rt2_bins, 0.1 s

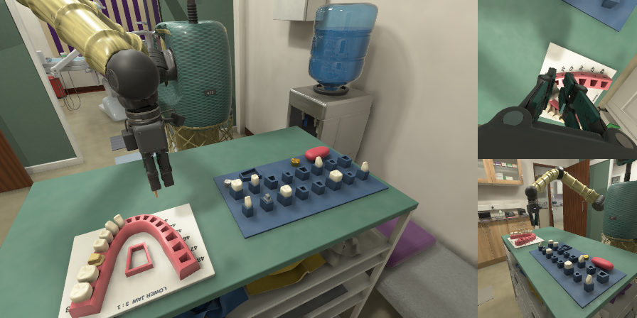R 777 -331 153, 0 0 -100, 100 4 0, 16. Base. Camera 1250 -351 478, -76 36 -54, 44 90 -2

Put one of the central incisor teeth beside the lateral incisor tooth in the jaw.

0 125 110 126 128 128 129 233 128 128 128
